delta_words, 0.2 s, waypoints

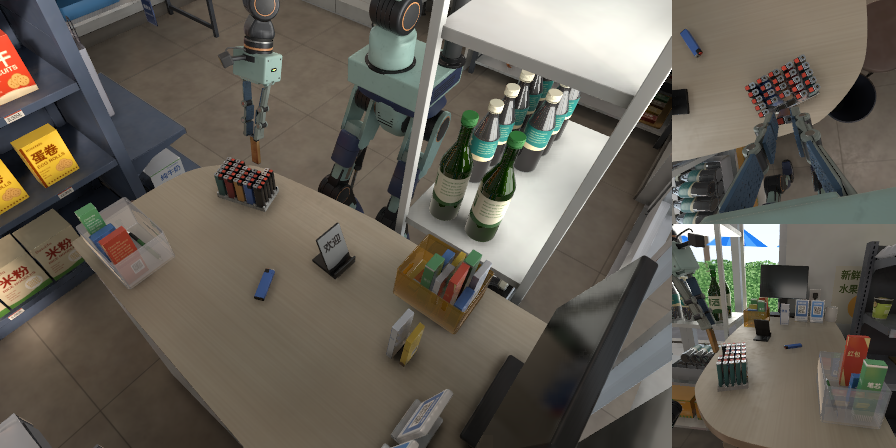R -197 691 863, -15 94 -31, -83 5 55, 20. Base. Camera 866, 0 77 63, 100 0 0

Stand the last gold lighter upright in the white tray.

R left 4 down 29 away 9 ccw 9 tipleft 3 close 10 B500500500
